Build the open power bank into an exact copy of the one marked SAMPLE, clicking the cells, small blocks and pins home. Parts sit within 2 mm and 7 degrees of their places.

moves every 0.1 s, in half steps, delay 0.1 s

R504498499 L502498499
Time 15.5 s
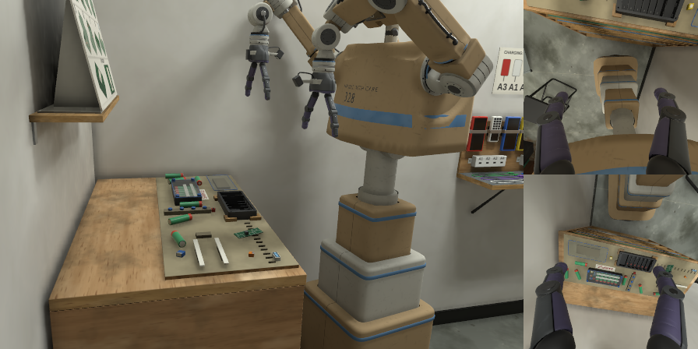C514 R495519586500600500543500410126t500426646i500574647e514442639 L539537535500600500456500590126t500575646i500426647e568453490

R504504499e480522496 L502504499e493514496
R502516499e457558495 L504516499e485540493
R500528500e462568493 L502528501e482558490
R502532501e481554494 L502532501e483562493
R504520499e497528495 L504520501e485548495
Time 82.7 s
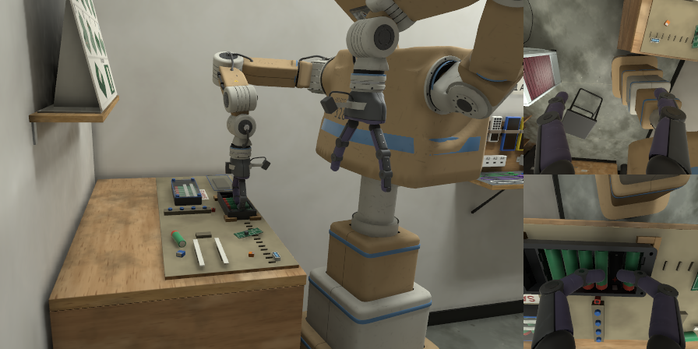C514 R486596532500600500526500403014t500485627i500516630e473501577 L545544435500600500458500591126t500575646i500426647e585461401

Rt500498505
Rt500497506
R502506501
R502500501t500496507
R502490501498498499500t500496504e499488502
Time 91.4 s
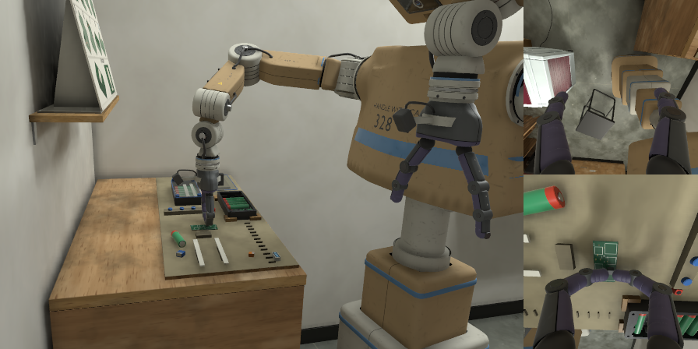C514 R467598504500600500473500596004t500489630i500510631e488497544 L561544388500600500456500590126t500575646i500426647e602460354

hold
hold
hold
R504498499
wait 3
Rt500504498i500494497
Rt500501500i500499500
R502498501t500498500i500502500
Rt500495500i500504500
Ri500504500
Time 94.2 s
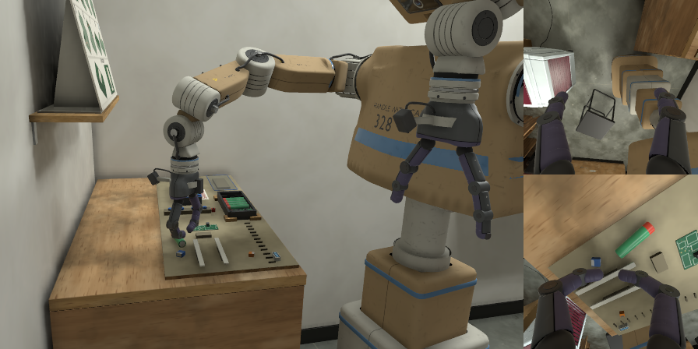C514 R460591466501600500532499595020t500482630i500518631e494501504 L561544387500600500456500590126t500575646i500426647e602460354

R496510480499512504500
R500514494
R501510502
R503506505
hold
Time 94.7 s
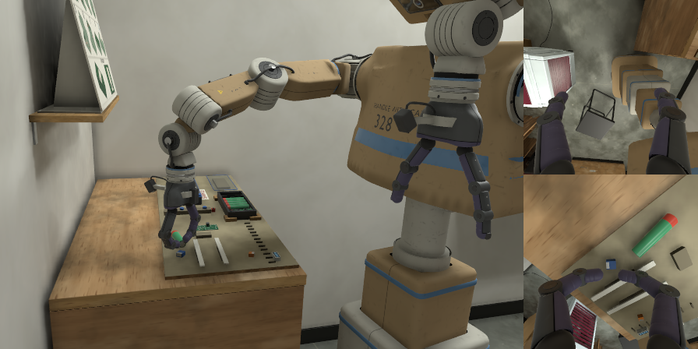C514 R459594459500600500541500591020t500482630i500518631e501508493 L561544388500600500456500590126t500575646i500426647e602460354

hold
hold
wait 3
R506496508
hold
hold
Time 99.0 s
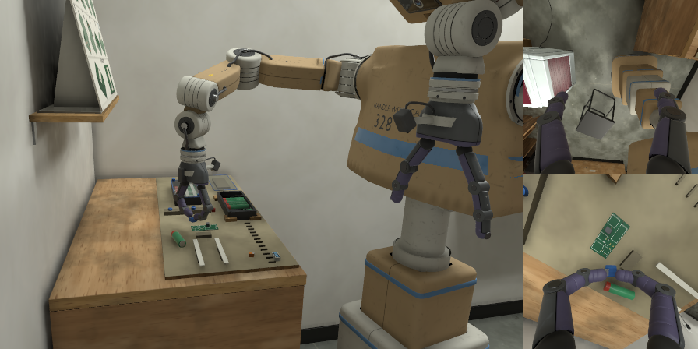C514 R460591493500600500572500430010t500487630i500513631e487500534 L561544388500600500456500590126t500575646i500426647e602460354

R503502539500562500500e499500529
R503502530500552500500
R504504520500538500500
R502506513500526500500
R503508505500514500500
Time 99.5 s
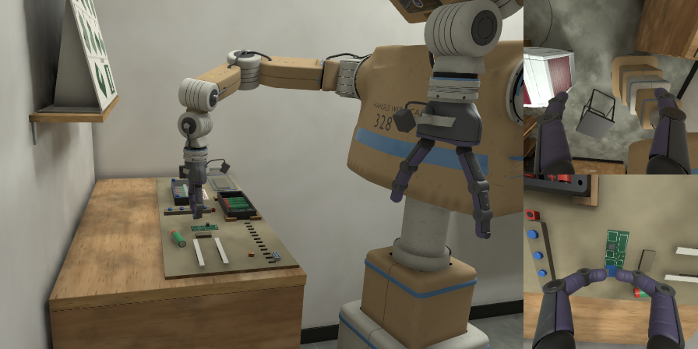C514 R460593501500600500531500405010t500487630i500513631e487501542 L561544388500600500456500590126t500575646i500426647e602460354

R503510503
R502508501500502500500
R502504501
hold
hold
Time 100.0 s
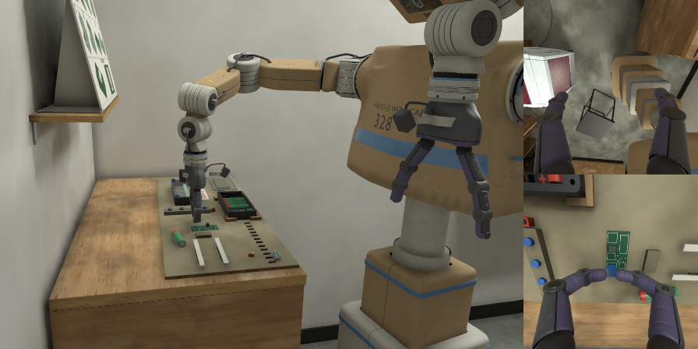C514 R460595502500600500526500403010t500487630i500513631e487503542 L561544388500600500456500590126t500575646i500426647e602460354

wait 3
R501498496
hold
hold
R502496501
hold
Rt500506497i500491495
R502502501t500509495i500485491
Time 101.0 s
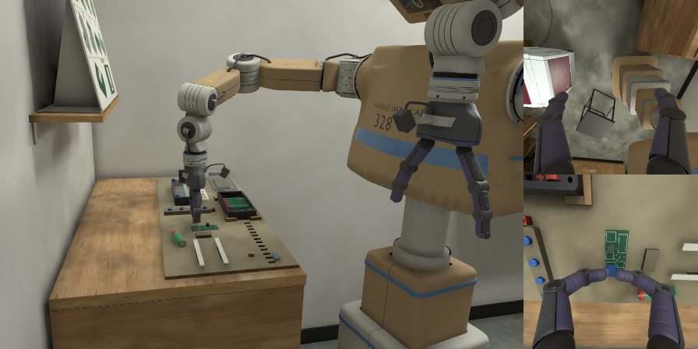C514 R460595501500600500526500404010t500487630i500513631e487503542 L561544388500600500456500590126t500575646i500426647e602460354

R502506499t500513492i500480487
R502510499
R502510501
R503510503
R504510501499498502500
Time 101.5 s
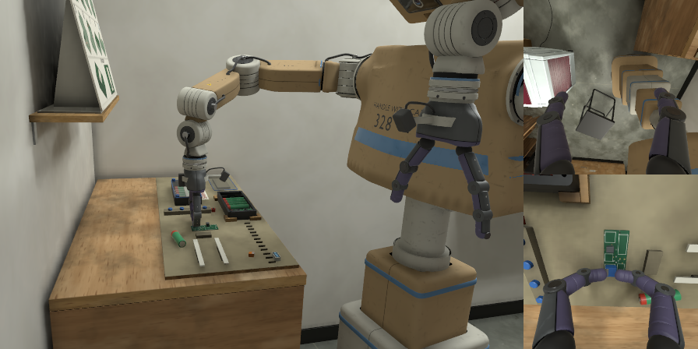C514 R460598501501600500526500404010t500487630i500513631e487504541 L561544388500600500456500590126t500575646i500426647e602460354

R502510501
R502514501500500500500
R502514501504500499500
R504514501510500501500
R504512501502500501500
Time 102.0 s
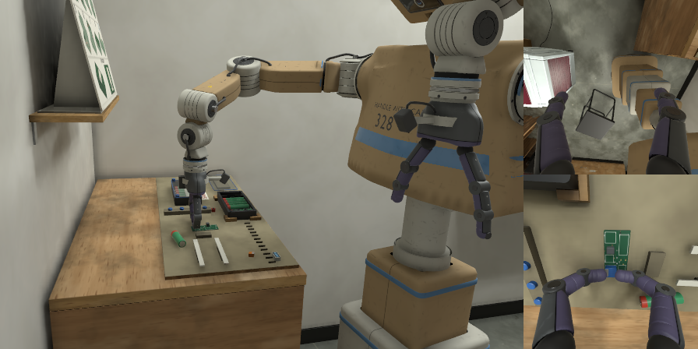C514 R460599501500600501527501404010t500486629i500513630e487505540 L561544388500600500456500590126t500575646i500426647e602460354

R503512503487500496500
R503506505
R503498503500500500500
R504492501506500502500
R504484501504500501500
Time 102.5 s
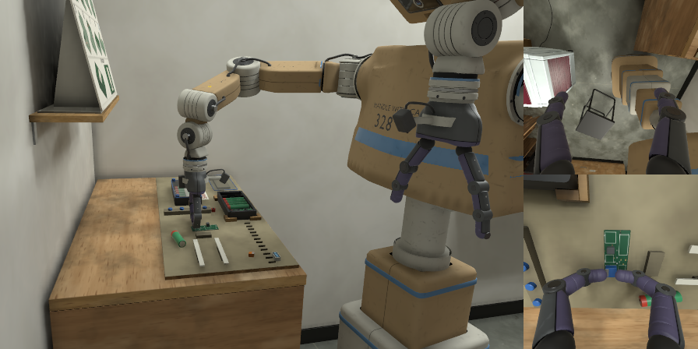C514 R460599501500600499527499404010t500487630i500514630e487505541 L561544388500600500456500590126t500575646i500426647e602461354

R504484501
hold
hold
hold
R502502501
R502508501t500510494i500484491
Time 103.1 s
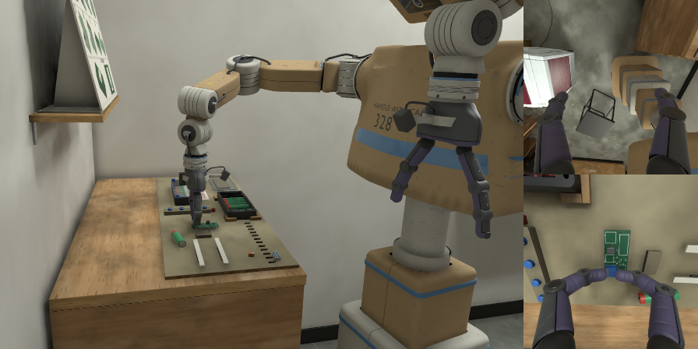C514 R460597501500600500527500404010t500487630i500513631e487504541 L561544388500600500456500590126t500575646i500426647e602460354

Rt500504498i500494497
Rt500499500i500501500
Rt500497500i500503500
Rt500496500i500504500
Ri500503500
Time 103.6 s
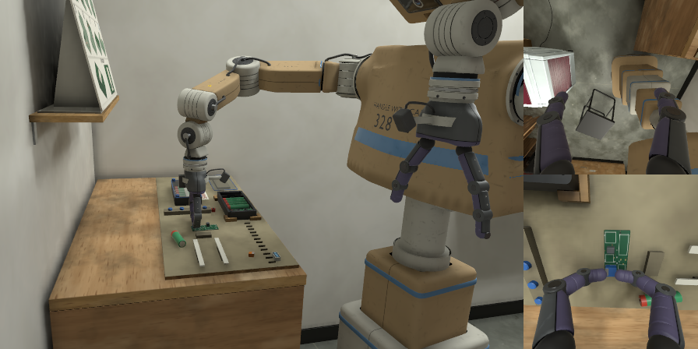C514 R460598501500600500527500404011t500486630i500514631e487505541 L561544388500600500456500590126t500575646i500426647e602460354

hold
hold
Rt500498500i500503500
R502490501500504500500
R502482501500510500500i500502500
R501476496500522500500
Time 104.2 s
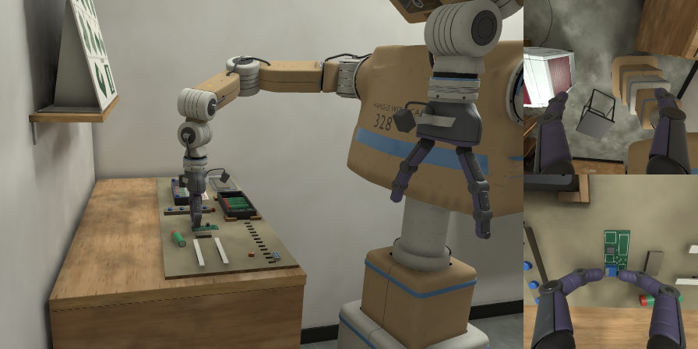C514 R460598501500600500526500403020t500481630i500518631e487504541 L561544388500600500456500590126t500575646i500426647e602460354

R501470490500536500500e498478485
R496468478500552500500e498480472
R493472467500562500500e498484460
R492480458500566500500e501490448
R491486453500568500500e503500442
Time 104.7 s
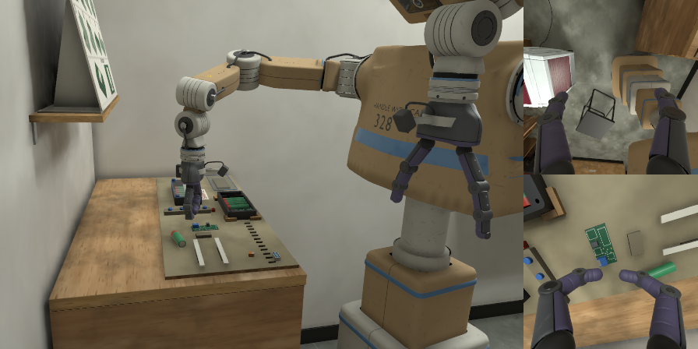C514 R459591496500600500487500401021t500481630i500519631e487500537 L561544388500600500456500590126t500575646i500426647e602460354

R491494453500568500500e504504439
R489496453500568500500e510506434
R491498455500566500500e508510433
R493500456499562502500e512520439
R493502467499550502500e512520447
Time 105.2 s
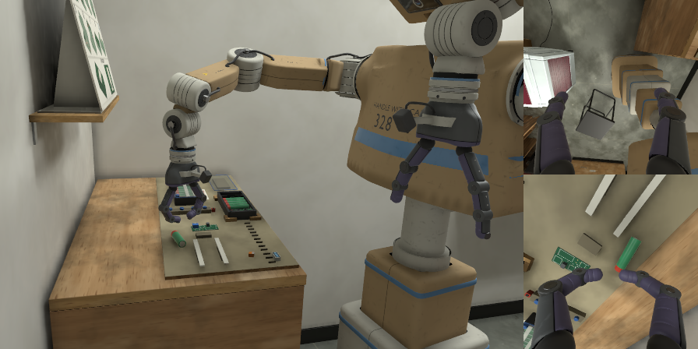C514 R455590484501600500431501428021t500481630i500519631e488501521 L561544388500600500456500590126t500575646i500426647e602460354

R498506479500538500500
R500508487499524502500
R501512496499512502500
R502510501500506500500
R503508503500502500500
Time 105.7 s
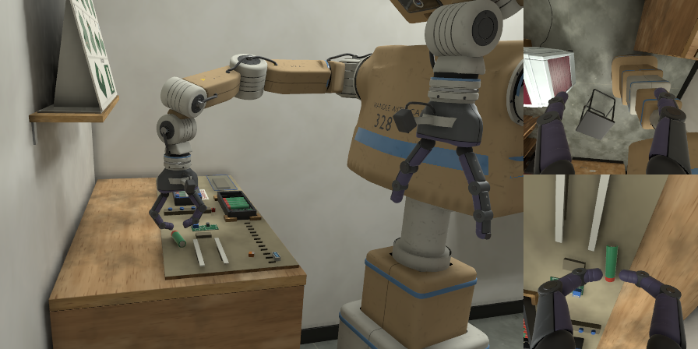C514 R454592477500600500412500453021t500481630i500519631e491505512 L561544388500600500456500590126t500575646i500426647e602460354

hold
hold
hold
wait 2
R505498504
hold
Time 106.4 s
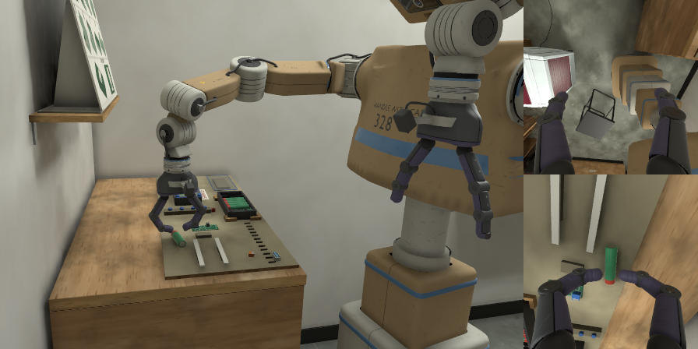C514 R454594477500600500411500454021t500481630i500519631e491506512 L561544388500600500456500590126t500575646i500426647e602460354

hold
hold
R504504501
R504512501
R503516503
R503514503499502502500
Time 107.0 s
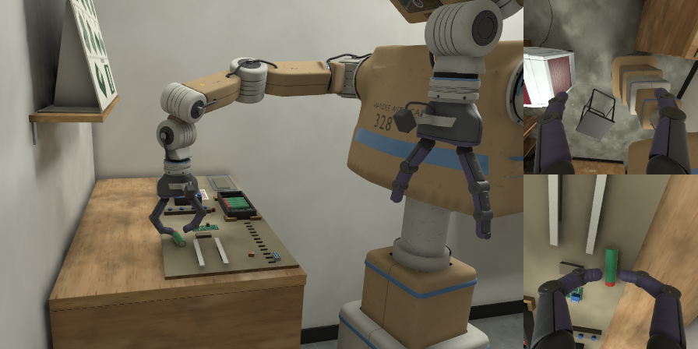C514 R454595477500600500411500454021t500481630i500519631e491507511 L561544388500600500456500590126t500575646i500426647e602460354

R503512503
R503508503t500506500i500495500
hold
Ri500495500
Rt500501500i500495500
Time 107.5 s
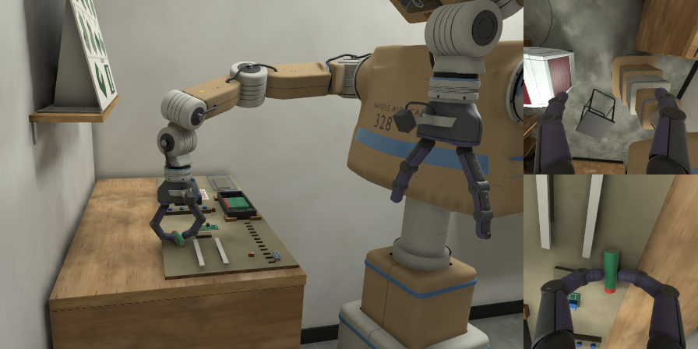C514 R454599477500600500411500454014t500485630i500516631e491509511 L561544388500600500456500590126t500575646i500426647e602460354

Rt500499499i500497499
Rt500502497i500494496
Rt500505496i500491495
Rt500506496i500492495
R503494503t500507496i500491495
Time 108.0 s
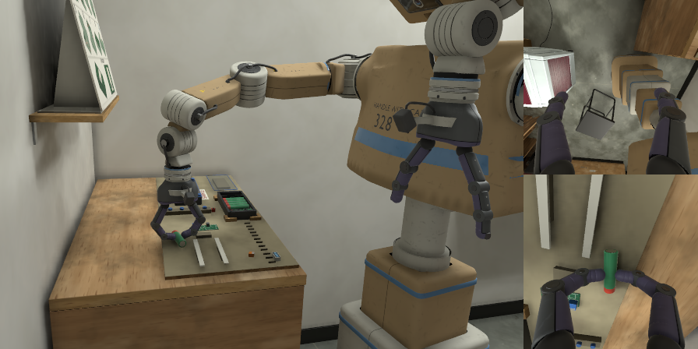C514 R454599477500600500411500454012t500485630i500514630e491509511 L561544388500600500456500590126t500575646i500426647e602460354

R503484503
R505474506500498500500
R512460516500484500500
R522452532500466500500e482456553
R539458558500452500500e482446586
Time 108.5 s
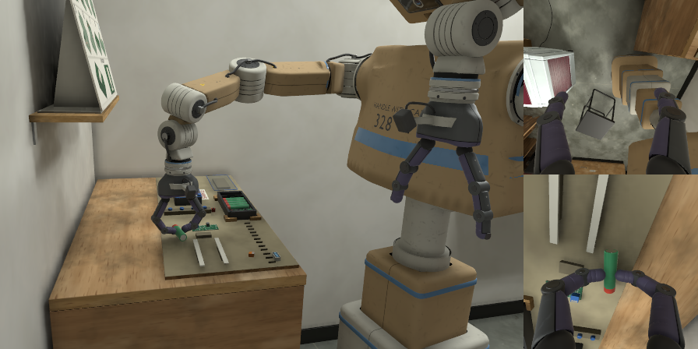C514 R454595478500600500412500452012t500485630i500514630e490505515 L561544388500600500456500590126t500575646i500426647e602460354

R553470581501442498500
R560480592501438498500
R559488595501434498500
R559496593501434496500
R559498593501436496500
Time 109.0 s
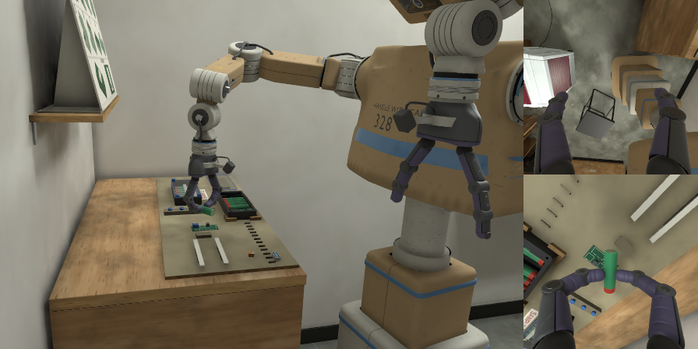C514 R467587498498600500451499413012t500485630i500514630e488495543 L561544388500600500456500590126t500575646i500426647e602460354

R559498595501436498500
R558498591501436498500
R554500583502442499500e533496577
R544500568502452499500
R533504550501464498500
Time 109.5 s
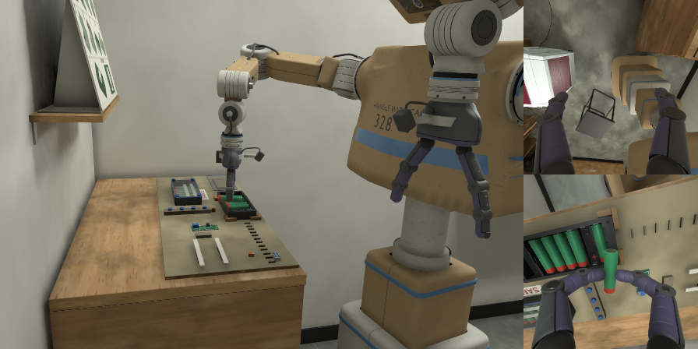C514 R482587522499600499506499400012t500485630i500514630e496494569 L561544388500600500456500590126t500575646i500426647e602461354

R520508529501478498500
R512512516502488499500
R506512506
R502508501
R502504499500500500500
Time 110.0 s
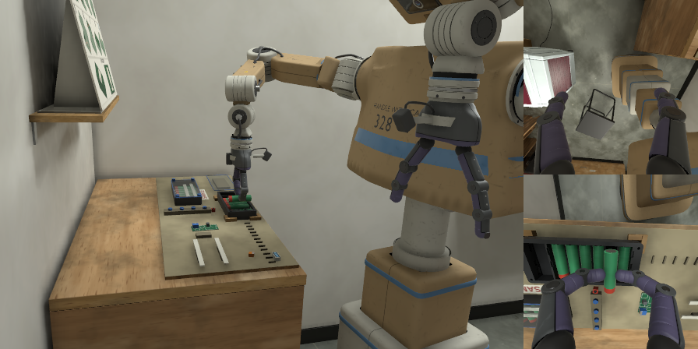C514 R487590530500600500526500403012t500485630i500514630e500496576 L561544388500600500456500590126t500575646i500426647e602461354

R502500499
hold
hold
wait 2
R501496496
hold
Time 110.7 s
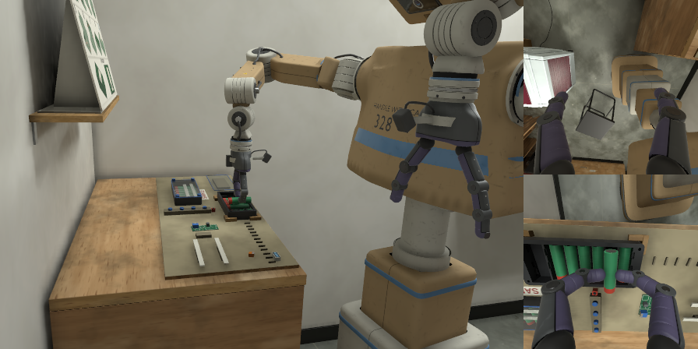C514 R486591530500600500526500404012t500485630i500514630e499497576 L561544388500600500456500590126t500575646i500426647e602461354

hold
hold
R502506501498500508500
R502512501496500513500
R504510501497500510500
R506504502
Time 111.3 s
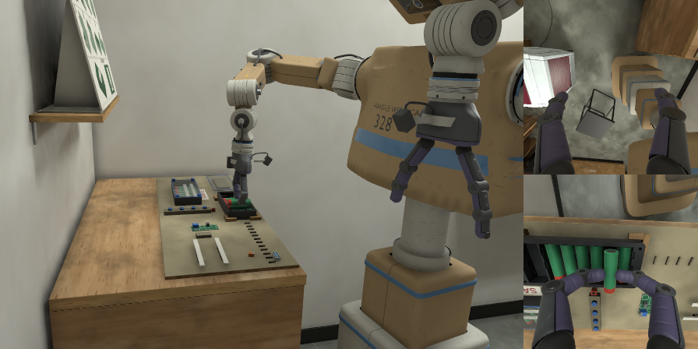C514 R486592530495600499526500403012t500485630i500514630e500498577 L561544388500600500456500590126t500575646i500426647e602461354

R504504499502500494500
R502506499503500490500
R500506500503500490500
R500506500502500492500t500505497i500492496
Rt500502499i500497499
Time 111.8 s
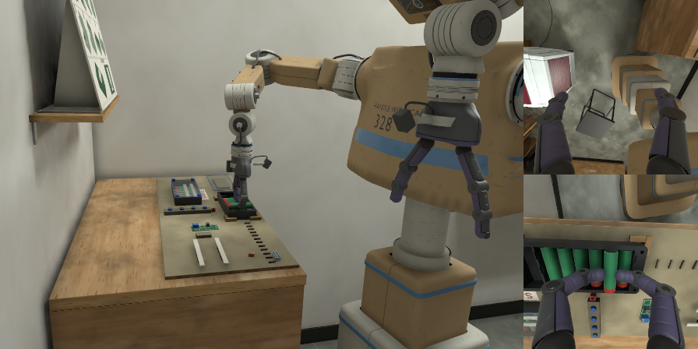C514 R486595530500600500526500403012t500485630i500514630e499499575 L561544388500600500456500590126t500575646i500426647e602461354

Rt500499500i500501500
R501488502t500498500i500502500
R500482508
R500484515499500502500t500499500
R499492518499500504500
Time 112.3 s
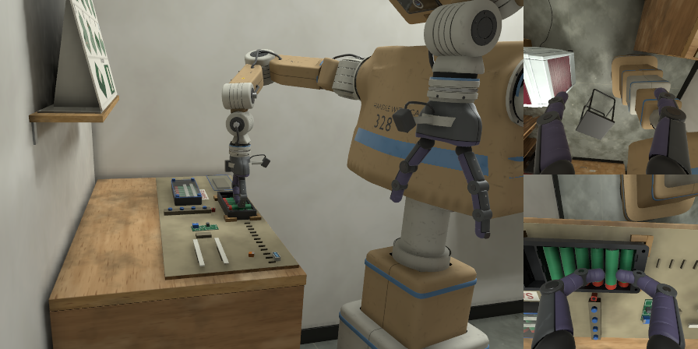C514 R486594531501600500526500403015t500483630i500515630e499498575 L561544388500600500456500590126t500575646i500426647e602461354

R498504512
R501516504
R502518501
R502520501i500502502
Ri500503503
